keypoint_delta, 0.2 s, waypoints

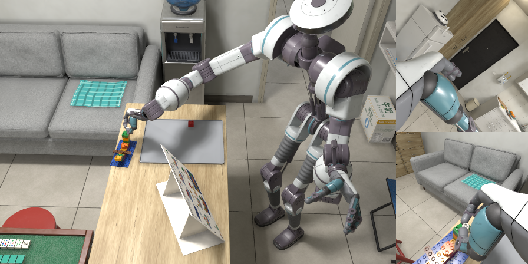R -367 1494 1608, -43 89 -18, -37 0 93, 2, tips 24 41 132, 27 71 135, 9 56 79. L 415 1092 794, -70 16 -69, -70 0 71, 119, tips 21 14 152, 30 -130 154, 6 -130 154. Base. Camera 1616, 0 68 73, 100 0 0

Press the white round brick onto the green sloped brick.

R495511499495498505498498497t501507497i501493496m500500500 L501500501499499500499499500t500500500i500500500m500500500 B500500500
